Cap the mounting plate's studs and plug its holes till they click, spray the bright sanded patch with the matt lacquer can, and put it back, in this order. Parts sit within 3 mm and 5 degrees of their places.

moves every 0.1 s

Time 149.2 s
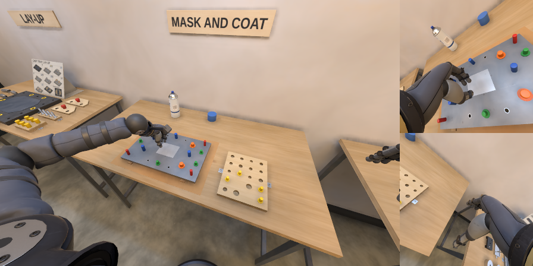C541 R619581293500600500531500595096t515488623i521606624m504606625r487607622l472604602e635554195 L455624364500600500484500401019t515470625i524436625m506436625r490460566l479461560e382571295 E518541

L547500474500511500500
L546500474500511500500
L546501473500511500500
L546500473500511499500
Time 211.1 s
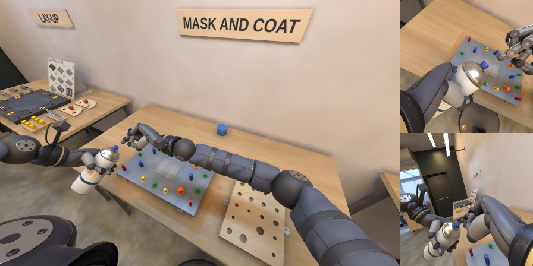C541 R435586332408537486467450580000t521544580i518545623m506543575r490540566l477539559e558587287 L419609317569570480518457412023t516477620i519435621m505443623r488436620l473416609e370528237 E518541

R525479515
R516487509
R506495503
Ri500502501
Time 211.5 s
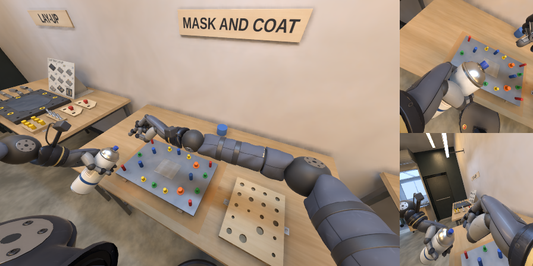C541 R440582336408537486467450580000t521544580i518545623m506543575r490540566l477539559e564577290 L419609317569570480518457412023t516477621i519435621m505443623r488436620l473416609e370528237 E518541

hold
L500499500t505450477m500513494r501506499l500503500
Ri499502501
R504499499499500500500 L502498503
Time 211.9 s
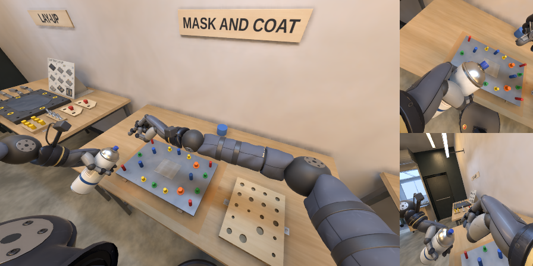C541 R440582336408537486467450580000t521544580i517547624m506543575r490540566l477539559e564577290 L419609318569570480518457412023t515477621i519435621m504443623r488436621l473417609e370528237 E518541

R508499497499501499500 L504498507501499500500r500507498l500504501
R518499495499502497500 L508497517502498499500
R531499492498504495500 L513495528504498498500
R543499490496506494500 L518494537505497497500
